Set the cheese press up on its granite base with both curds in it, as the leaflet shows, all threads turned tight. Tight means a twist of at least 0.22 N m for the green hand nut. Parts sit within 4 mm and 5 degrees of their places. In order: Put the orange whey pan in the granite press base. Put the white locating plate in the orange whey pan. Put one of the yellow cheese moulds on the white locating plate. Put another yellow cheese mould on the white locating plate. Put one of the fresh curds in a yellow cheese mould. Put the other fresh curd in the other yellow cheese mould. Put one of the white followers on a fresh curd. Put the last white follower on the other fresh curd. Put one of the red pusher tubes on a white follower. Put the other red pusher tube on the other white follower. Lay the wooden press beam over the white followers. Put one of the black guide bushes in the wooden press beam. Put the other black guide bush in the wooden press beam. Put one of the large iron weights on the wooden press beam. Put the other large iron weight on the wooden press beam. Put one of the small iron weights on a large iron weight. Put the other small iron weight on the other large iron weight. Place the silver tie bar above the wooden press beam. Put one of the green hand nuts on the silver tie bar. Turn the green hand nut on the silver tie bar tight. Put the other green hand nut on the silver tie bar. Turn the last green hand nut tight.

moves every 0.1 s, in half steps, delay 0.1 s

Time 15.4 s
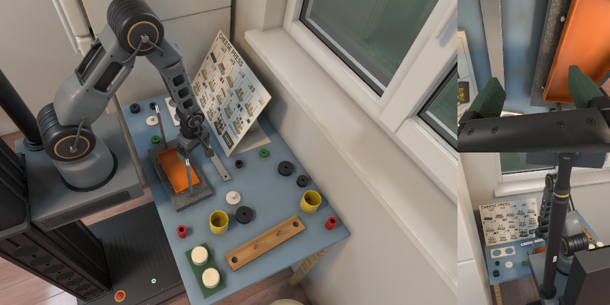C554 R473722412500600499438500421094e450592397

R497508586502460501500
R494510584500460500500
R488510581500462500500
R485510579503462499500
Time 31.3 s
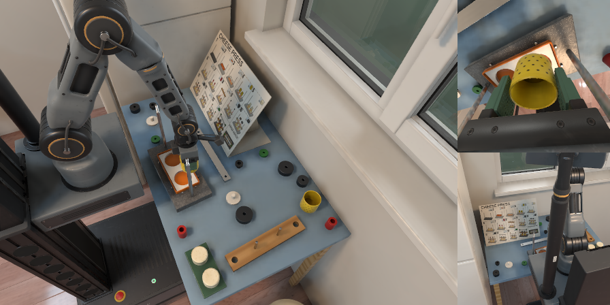C554 R469710387500600500525500403059e441578378

R472546484
R487524490
hold
hold
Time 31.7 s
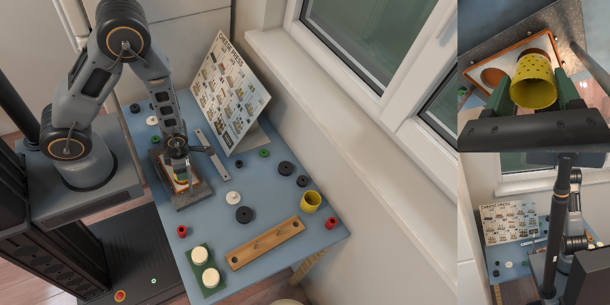C554 R464718384500600501525501403059e449584380

hold
R502512501
R502522501499502497500
R502524501
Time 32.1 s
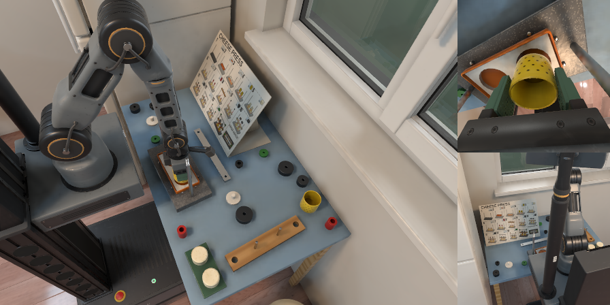C554 R464719384500600500525500403059e450585380

R500518500
R498516499
R500514500
hold
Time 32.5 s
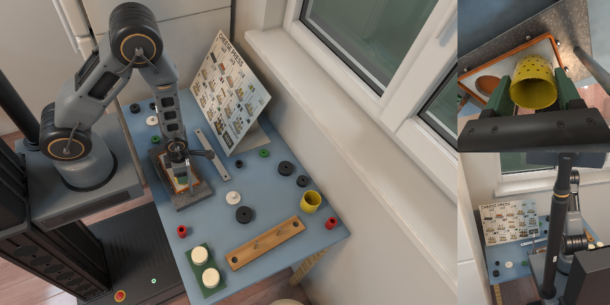C554 R464723384501600500524500403059e454588381

hold
R500502500500500500521
hold
hold
hold
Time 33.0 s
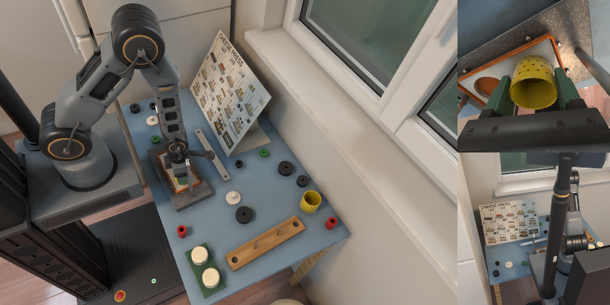C554 R464724385501600500524500403066e455589382

hold
hold
R500496500
R500478500
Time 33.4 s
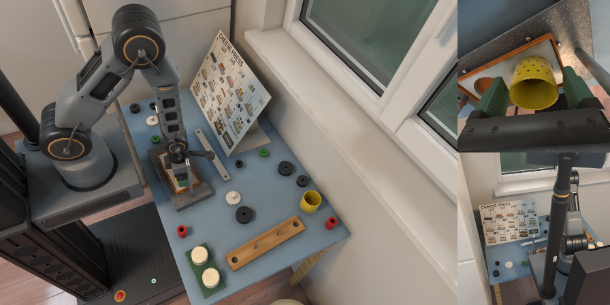C554 R464724385501600500524500403080e455589382

R500458500500498500500
R508446507500494500500
R521444516499490502500
R545446530500480504500
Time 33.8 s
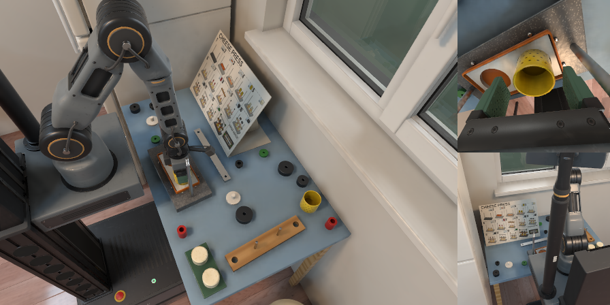C554 R465715385501600500527500404080e445581380

R567448540500472504500
R582448538498468503500
R588450527497464505500
R588454507497464505500
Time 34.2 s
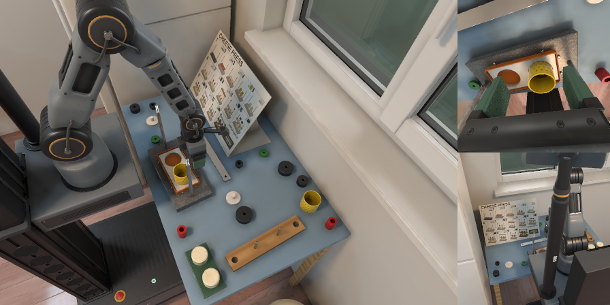C554 R477705392498600499543500410080e442579380

R587460485498464503500
R578472457498462503500
R564488435496462502500
R548514424496464502500
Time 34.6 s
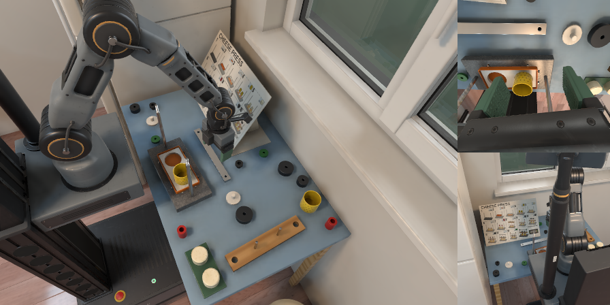C554 R496696389495600497566501425080e445581377

R532538419496464502500
R519566426495464501500
R510584439495464501500
R506594457495466501500
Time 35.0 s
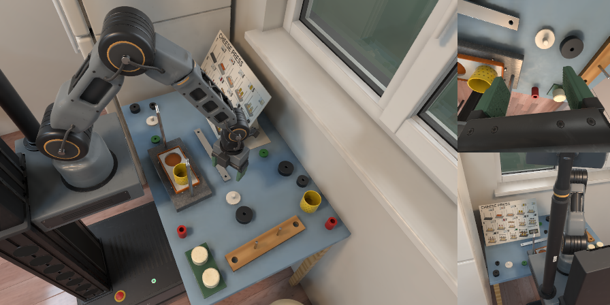C554 R504706372494600492586501449080e457589370

R501596473495470501500
R499580486496478500500
R499558495498486499500
R498530499498492499500
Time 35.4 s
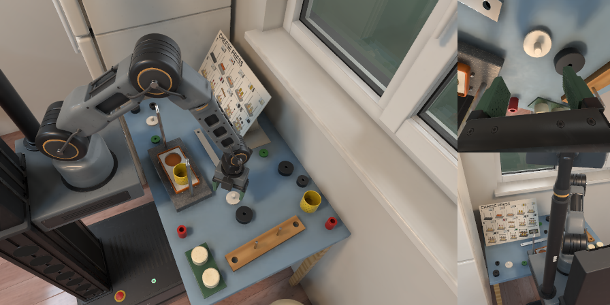C554 R504724366495599488594501466080e466600370

hold
hold
hold
B501500501
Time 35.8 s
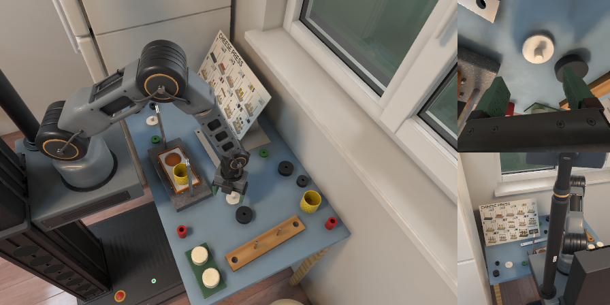C554 R504726366496599487595500469080e467601370

B508500511
B518500526
R502502504 B525501538
B524501537
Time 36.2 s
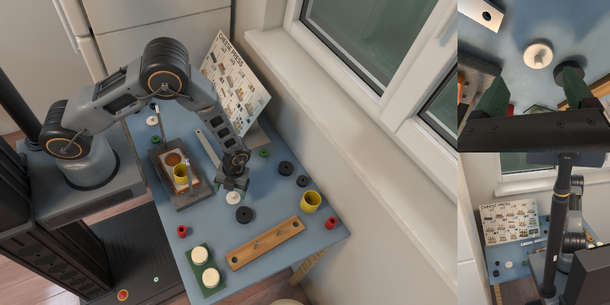C554 R507726371496599487596500472080e470601374

B515500522
hold
hold
R499500497
